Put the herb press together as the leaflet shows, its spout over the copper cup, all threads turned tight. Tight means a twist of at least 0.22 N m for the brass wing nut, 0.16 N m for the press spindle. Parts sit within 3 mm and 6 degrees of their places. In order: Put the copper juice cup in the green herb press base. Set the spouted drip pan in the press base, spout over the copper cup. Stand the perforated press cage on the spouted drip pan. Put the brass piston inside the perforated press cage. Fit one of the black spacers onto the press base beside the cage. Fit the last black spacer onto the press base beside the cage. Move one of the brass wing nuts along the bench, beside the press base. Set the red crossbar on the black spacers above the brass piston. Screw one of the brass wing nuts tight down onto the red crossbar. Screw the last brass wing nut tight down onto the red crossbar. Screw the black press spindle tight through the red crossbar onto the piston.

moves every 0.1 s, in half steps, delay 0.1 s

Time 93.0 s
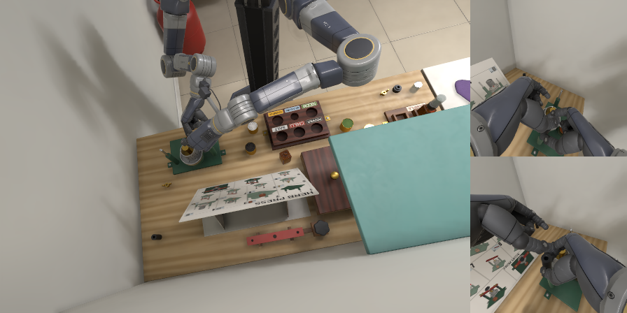C570 R437698337529575441410501457013t516531624i524557625m507560625r490543556l478542551e400705422 L432682332443571542560500580029t516484625i515423626m506456574r490460566l479461559e552632351

R497506503
R496506502
R497506500
hold
R499506499
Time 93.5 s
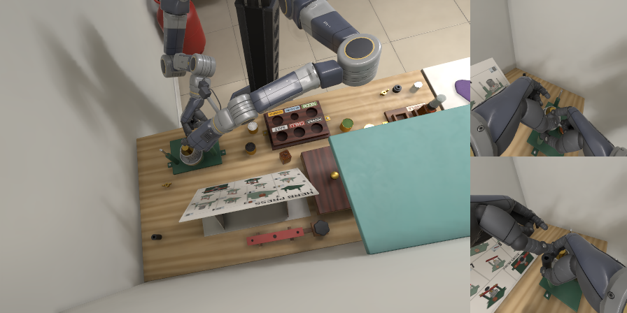C570 R437698337529575441410501457013t516531624i524557625m507559624r490543556l478542551e400705422 L432681332443571542560500580029t516484625i515423626m506456574r490460566l479461559e552632352

R499506499
R500506500
R500506500
R500506503
hold
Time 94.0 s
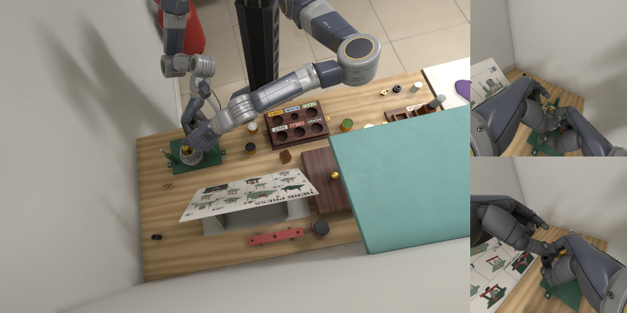C570 R437698336529575441410501457013t516531624i524557625m507559624r490543556l478542551e400705422 L432681332443571542560500580029t516484625i515423626m506456574r490460566l479461559e552632351

hold
hold
Rt498521493m498488495
hold
hold
hold
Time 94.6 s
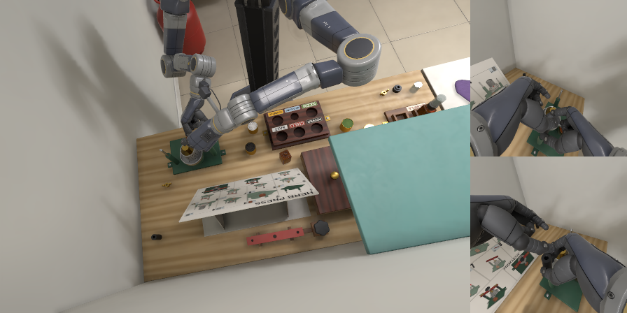C570 R437697336529575441410501457013t515531624i524557625m505560625r490543556l478542551e400705422 L432681332443571542560500580029t516484625i515423626m506456574r490460566l479461559e552632351

R499504501
R500506500
R500508497
R501506499
R506504503
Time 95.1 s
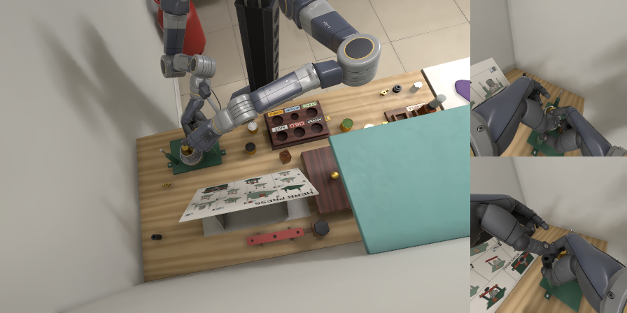C570 R437698336529576441410501457013t513531624i524557625m505560625r490543556l478542551e400705421 L432682332443571542560500580029t516484625i515423626m506456574r490460566l479461559e552632351

R505498507e496496499
R503498508
R503498508t503519494m500485494
R500500508
R499500507
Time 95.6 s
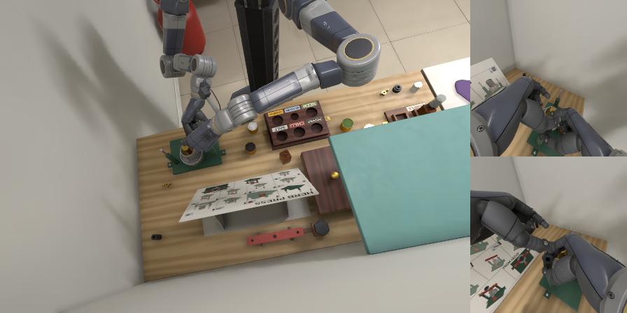C570 R437698337529575441410501457013t512532623i524557625m506562626r490543556l478542551e400705422 L432682332443571542560500580029t516484625i515423626m506456574r490460566l479461559e552632352

R497498506
R496498504
R496500502
R497500500t503520493m500485492
R497498500t503516495i499494498m500487494
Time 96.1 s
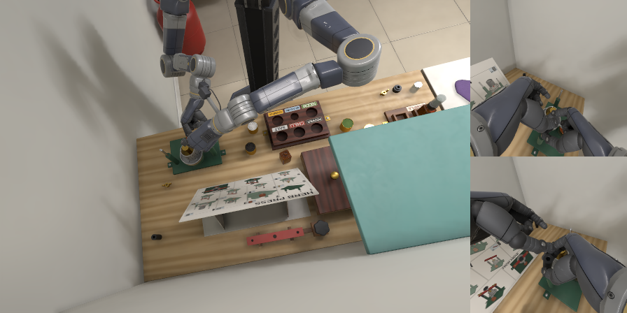C570 R437699337529575441410501457013t513531624i524557625m506561626r490543556l478542551e400705423 L432682332443571542560500580029t516484625i515423626m506456574r490460566l479461559e552632352

R499498499t502513496i499496498m499489494
R501498496
R503498497
R504498501m500490496
R503500505
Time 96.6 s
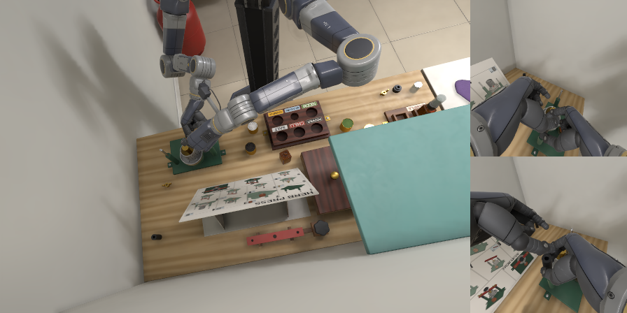C570 R437698336529576441410501457013t515530624i524557625m506560625r490543556l478542551e400704422 L432682332443571542560500580029t516484625i515423626m506456574r490460566l479461559e552632352

R502500507
hold
hold
hold
R502518504
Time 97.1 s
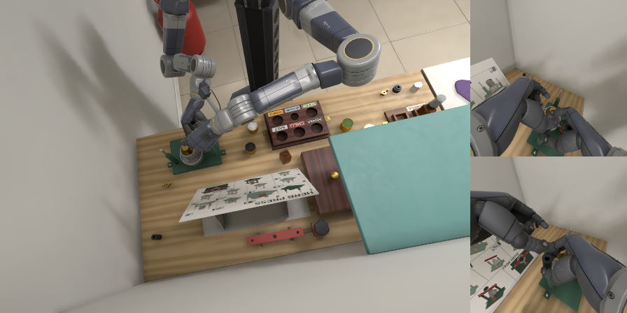C570 R437699336529576441410501457013t514531624i524557625m507560626r490543556l478542551e400705422 L432682332443571542560500580029t516484625i515423626m506456574r490460566l479461559e552632352

R502538504
R502546504t502516495i499494498m499488494
R502546504t502518494i499492497m499486493e503514530
R502544504t502520493i498491497e501512525
R502540504
